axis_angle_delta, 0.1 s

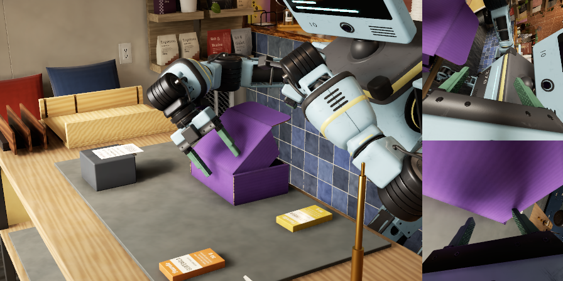R 536 16 100, -49 39 -78, -61 49 63, 82. L 348 72 280, -47 -79 -39, -57 -6 82, 100. Base. Camera 1012 1238 580, -33 -89 -31, -93 35 -2

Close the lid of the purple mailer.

right position: -1.3 0.0 0.1; rotation: -0.21 -0.50 0.84 1.3; gripper: 8.2
left position: -0.4 -4.3 0.0; rotation: 0.09 0.04 0.99 0.2
base: 0.0 0.0 0.0
